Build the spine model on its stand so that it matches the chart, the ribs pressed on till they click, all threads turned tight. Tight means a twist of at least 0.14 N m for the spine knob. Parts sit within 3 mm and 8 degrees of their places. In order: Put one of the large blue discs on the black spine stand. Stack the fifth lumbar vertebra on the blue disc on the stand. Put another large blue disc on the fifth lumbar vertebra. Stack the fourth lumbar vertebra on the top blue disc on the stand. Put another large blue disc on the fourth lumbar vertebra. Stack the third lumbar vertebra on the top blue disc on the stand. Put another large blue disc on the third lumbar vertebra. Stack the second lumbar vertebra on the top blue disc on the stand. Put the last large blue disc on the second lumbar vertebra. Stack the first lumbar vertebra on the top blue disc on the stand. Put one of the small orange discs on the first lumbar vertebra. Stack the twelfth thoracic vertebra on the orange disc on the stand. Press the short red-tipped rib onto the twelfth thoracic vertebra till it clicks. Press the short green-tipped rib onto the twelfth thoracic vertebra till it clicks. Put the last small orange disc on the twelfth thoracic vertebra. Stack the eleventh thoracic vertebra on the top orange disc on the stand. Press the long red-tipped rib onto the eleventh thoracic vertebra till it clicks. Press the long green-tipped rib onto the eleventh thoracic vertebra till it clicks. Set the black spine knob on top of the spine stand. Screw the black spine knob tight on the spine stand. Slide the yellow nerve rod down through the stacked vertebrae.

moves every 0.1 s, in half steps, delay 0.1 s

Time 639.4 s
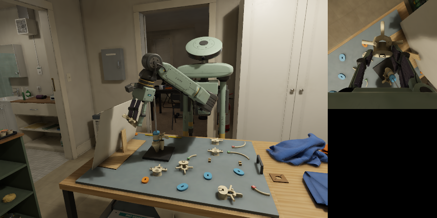C513 R471556443467594498430477567049e554550484

R515466533528442506500
R517466537530440504500
R518468538531440506500
R520466540531442506500
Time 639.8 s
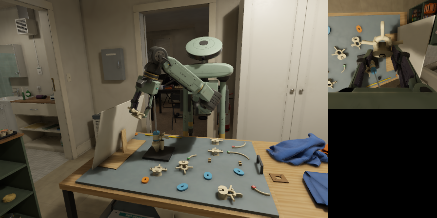C513 R474549450463593503411463527049e559548484

R518468541531442503500
R520468543533442502500
R520468545533442502500e527496502
R521468544534442503500
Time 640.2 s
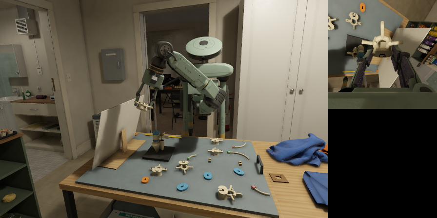C513 R478544458459591506409460486049e564546484

R520468545534442503500
R518468544534444500500
R518466544534444500500
R520468543537444500500
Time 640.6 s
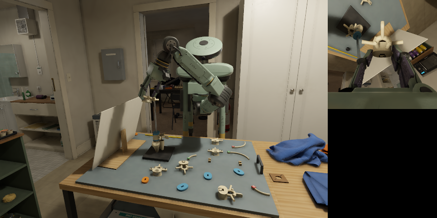C513 R482536468454588510428470437049e572544486

R521470544537444500500
R520470543537446500500
R518472541535448499500e528488511
R515478533531458497500
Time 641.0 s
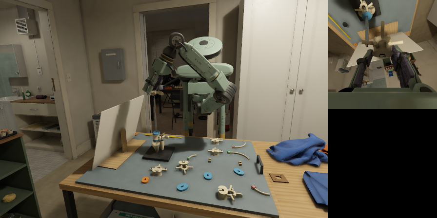C513 R486530477450585513459490409049e579540488

R510486524523470497500
R506492514513484499500
hold
hold
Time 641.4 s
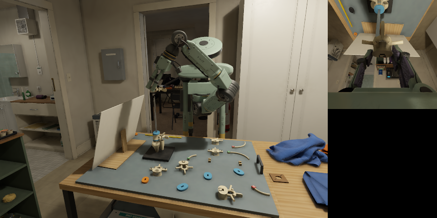C513 R488528480449585515472500404049e581539489

hold
hold
R501510510
R501520518
R503526520
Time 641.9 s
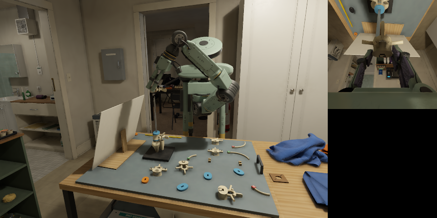C513 R488528481449585515472500404049e582540489

R501524513
R501516507
hold
hold
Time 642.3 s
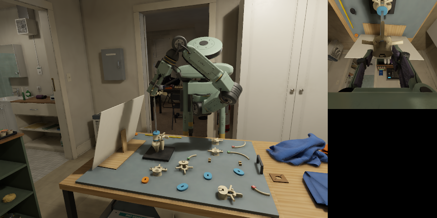C513 R488533484449585515472500404049e585543488

hold
R500502500
R500506500
R500508500
R500506500
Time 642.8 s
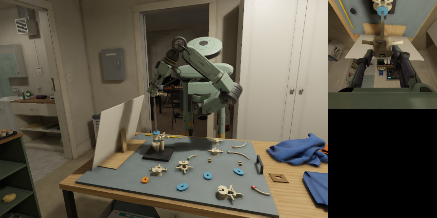C513 R488534484449585515472500404049e585543488

hold
R501502499
hold
hold
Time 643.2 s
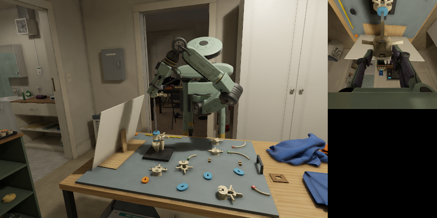C513 R488535484449585515472500404049e586543488

R501502501
R501506501
R499510501
R499512501
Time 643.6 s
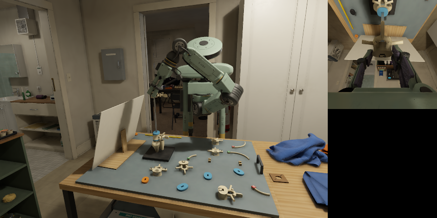C513 R488536484449585515472500404049e586544488

R500510500
R501506499
hold
R500502497
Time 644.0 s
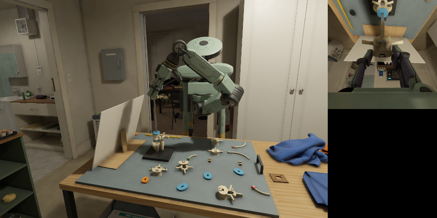C513 R488537484449585515472500404049e587545488

hold
R499502499
R499504499
R500508500
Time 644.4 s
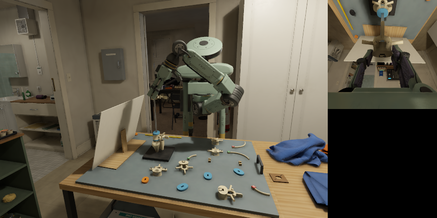C513 R488538484449585515472500404049e587545488

R500508500
hold
hold
hold
R500518500
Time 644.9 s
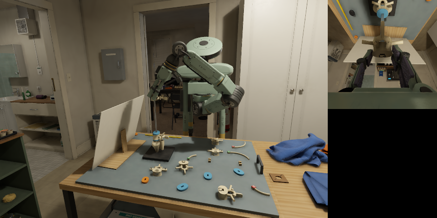C513 R488539484449585515472500404049e587546487

R500538500
R500562500e530526499
R500576500e537528500
R501584499
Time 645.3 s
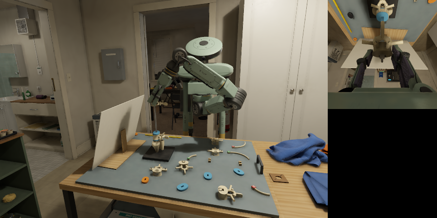C513 R488550484449585515472500404049e592551487

R501586499
R500584500
R500586500
R500584500
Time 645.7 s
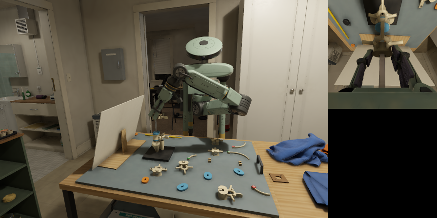C513 R488566484449584515472500404049e597558486

R501578499e516552496
R500562500e511542497
R500544500
R500520500
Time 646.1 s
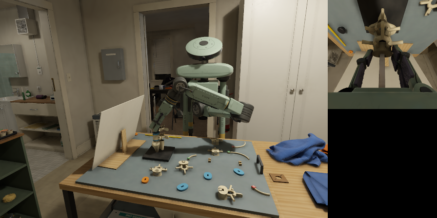C513 R488581484449584515472500404049e600567486

R500506500500500500515
hold
hold
R500500500
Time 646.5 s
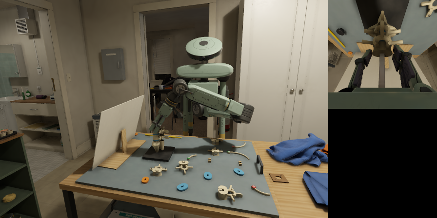C513 R488582484449584515472500404062e601569486

hold
hold
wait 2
R516480496
R535460487
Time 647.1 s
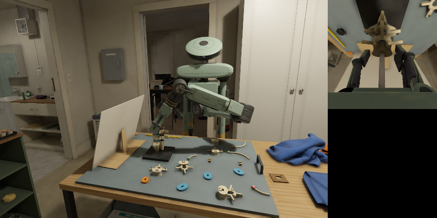C513 R489581484449585515472500404064e601568486

R568462472499494499500
R596482458497488497500
R612512445497482497500e579524543
R613532438497476494500e580536547
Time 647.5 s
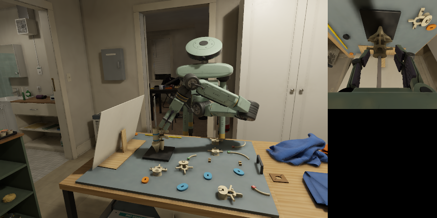C513 R507577476449585510479499402064e614568492

R613546433497472494500
R611546435496472496497
R613550433496470496500
R615548431496470496500
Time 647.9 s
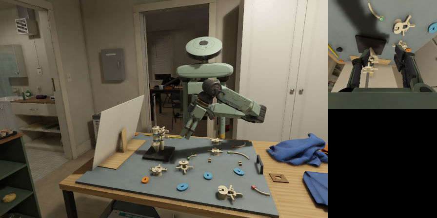C513 R530586462450587498499497400061e629576504

R613548433494470497500e552538555
R613548433493470499500
R611550433494470500500
R612548431494470500500
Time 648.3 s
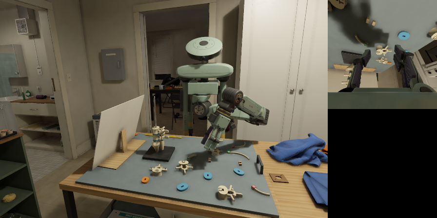C513 R553596448452586484520493402061e639584515

R613548433493470501500
R605546438494472503500
R585538449494478503500e511530526
R561528462496482501500e507526518
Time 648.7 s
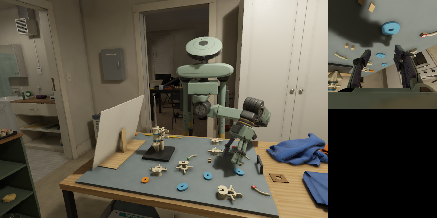C513 R575606435455585472539491408061e644591524

R531514480
hold
hold
hold
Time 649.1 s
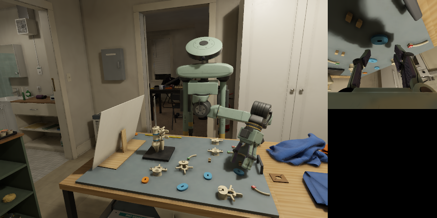C513 R579608433456584470542490410061e644593525

hold
hold
Re506480506
Re511464514
Re513452516
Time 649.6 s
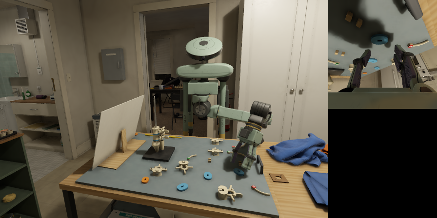C513 R578608433456584469542490410061e645589526

hold
R501500499
hold
hold
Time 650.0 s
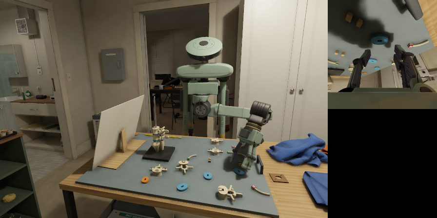C513 R579608433456584469542490410061e646585527

R499502501
R499518504500506500500
R499534507499510501500
R500538506499510501500
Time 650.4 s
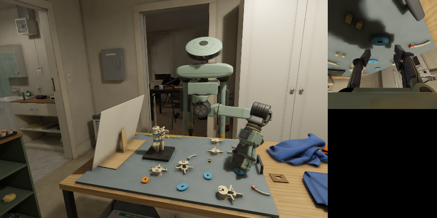C513 R578611433455584471539489409061e646588527

R501534504500506500500
R500520503
hold
R500500500
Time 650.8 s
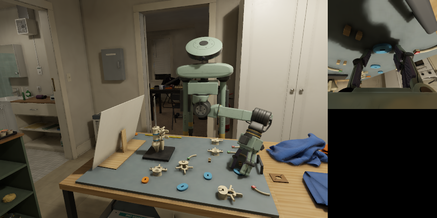C513 R578615434454584472537489408061e646590528

R501500499500500500477
hold
R500500500
hold
hold
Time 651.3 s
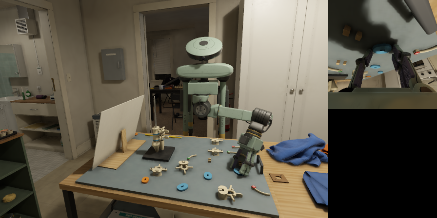C513 R578615434454584472537489408047e646590528

hold
hold
hold
R500500500500500500490
hold
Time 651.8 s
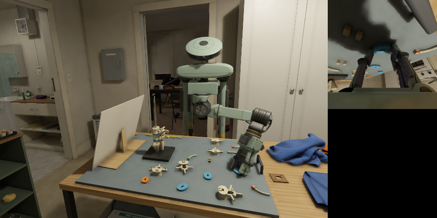C513 R578615434454584472537489408046e646590528

hold
hold
hold
R491476506500502500500
R480452511500506500500
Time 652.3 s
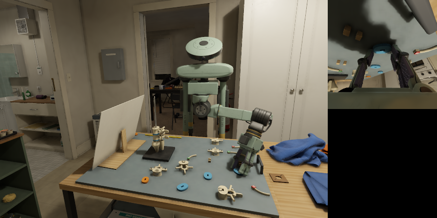C513 R578614434453584472536490407046e646590528

R459426521499510499500
R438412534497514500500
R423404542499518501500
R421406545499520501500
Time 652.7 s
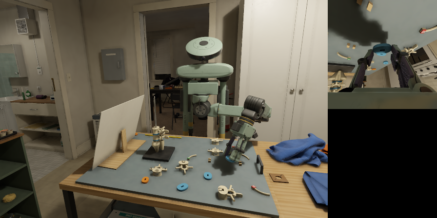C513 R567597441451584475528488405046e645580524

R414408546497522503500
R411410549497522503500
R409412551497522503500e469456460
R411414549497522503500
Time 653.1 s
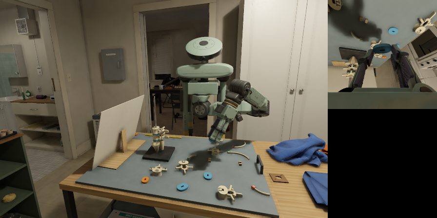C513 R549578451447583481513486402046e639569517

R411416549496522504500
R409414551496522504500
R409416551496520504500
R406416551496520504500
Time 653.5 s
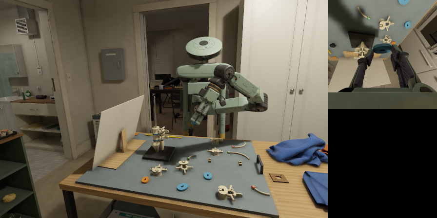C513 R530560461443581487498483401046e630558509

R408420549497520506500e441452460
R408420549497520506500e434450462
R408420549497520503500e428448464
R405422552497520503500
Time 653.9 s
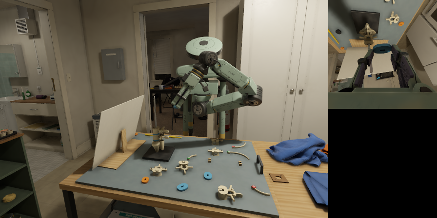C513 R513546470440580493487481403046e621550503

R404426553500520500500
R405438552503518497500
R422468544509512492500
R445496532511506489500
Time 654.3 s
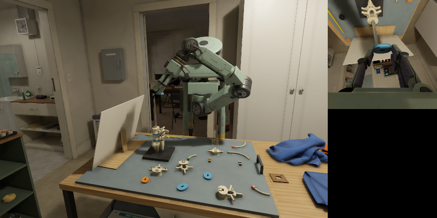C513 R494532481442581502473482405046e603537498

R472506517509502492500
R490504504
hold
R500500500
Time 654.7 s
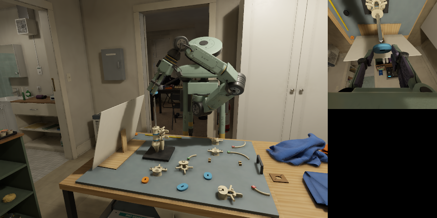C513 R488532484446584506471488405046e594532497

R500500500
R499504501501500501500
R499510501
R499512501
R499512501503500500500
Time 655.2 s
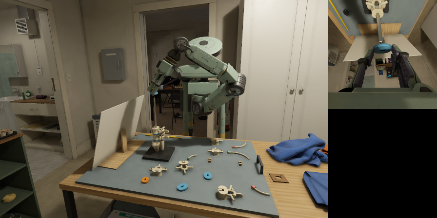C513 R488533485445583507471489405046e595533497

R500512500
R500510500
R500506500
R500504500
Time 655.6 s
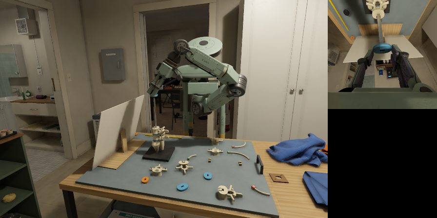C513 R488536485445583508471490405046e595534496

R501504499
hold
R501502499
hold
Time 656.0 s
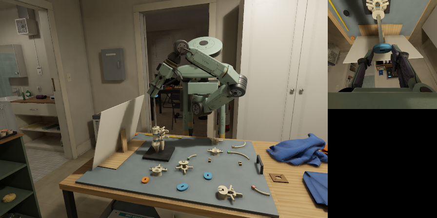C513 R488536485445583508471490405046e596534496

R501504501e500506497
R499510501e501508496
R499512501e501508496
R499510501
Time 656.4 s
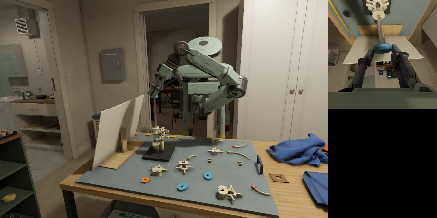C513 R488537485445583508471490405046e596535496

R500508500
hold
R501504499
R499502499
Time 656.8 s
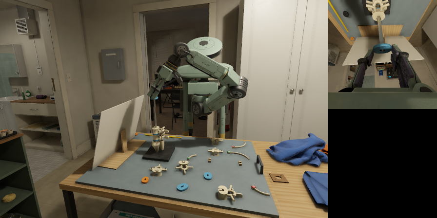C513 R488539485445583508471490405046e596536495

hold
R497502500
R499506501
R500508500
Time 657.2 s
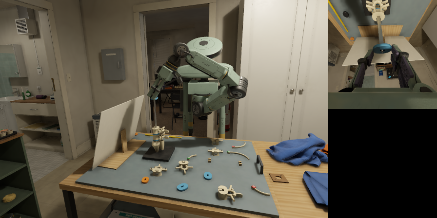C513 R488539485446583508471490405046e596536495

R500506500
hold
hold
R500504500
R500520500
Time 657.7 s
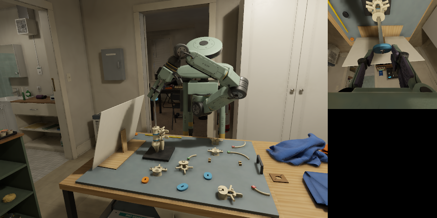C513 R488540485445583508471490405046e597537495

R500540500
R500564500
R500580500
R500590500e526546489
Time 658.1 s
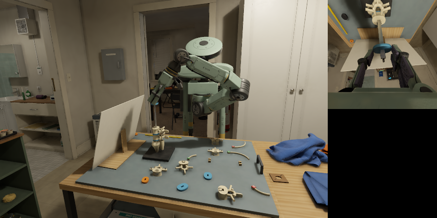C513 R488550485445583508471490405046e601542494

R500590500e523546489
R500590500e523544492
R500586500e520540494
R500568500e516532496
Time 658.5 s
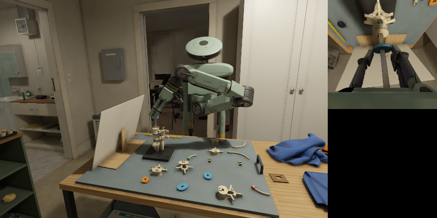C513 R488566485445583508471490405046e605549493

R501550501e508522497
R500524500e504510499
R500508500499500499513e501504499
R500500500
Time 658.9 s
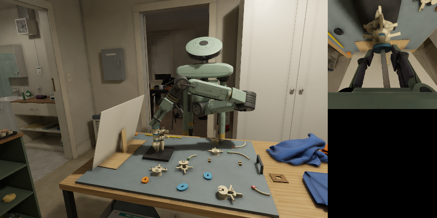C513 R488577485445583508471490405046e607554492

hold
hold
hold
hold
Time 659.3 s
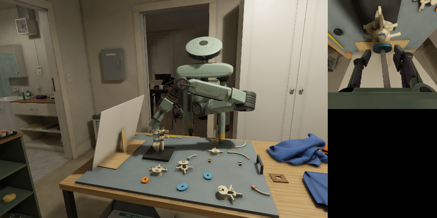C513 R488577485446584507471490405059e607554492

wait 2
R523492494
R545486486501498501500
R571480461501494501500
R582480438503492500503
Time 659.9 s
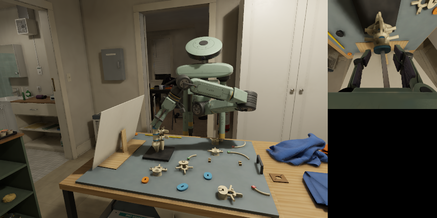C513 R494575483445583507472490405059e613556495

R578486411504490499503
R565496396506488497500e511518503
R557514387504488496500
R554528390503490497500
